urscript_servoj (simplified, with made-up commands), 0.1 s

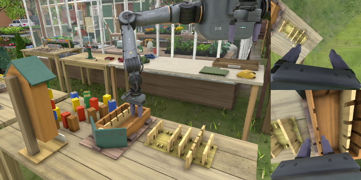R joints 69 86 -115 98 -44 -8 -50, 280 -545 124, 0 0 -100, -50 -87 0, 36. L joints 144 4 -110 117 -50 41 -152, 318 -40 527, 0 0 -100, 0 100 0, 94. Torso joints 733. Base. Camera 1220 -489 657, -92 -5 -38, -4 100 -5
right: servoj([1.1992, 1.4992, -2.0015, 1.7154, -0.7743, -0.1347, -0.8785])
right: rq_move(156)
left: servoj([2.5106, 0.0745, -1.9139, 2.0417, -0.8644, 0.7124, -2.6464])
left: rq_move(0)
set_torso([0.733])
set_base([0.000, 0.000, 0.0000])

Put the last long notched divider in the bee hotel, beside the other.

right: servoj([1.1986, 1.4135, -1.9680, 1.7558, -0.8199, -0.1872, -0.7643])
set_base([0.000, 0.000, -0.0001])
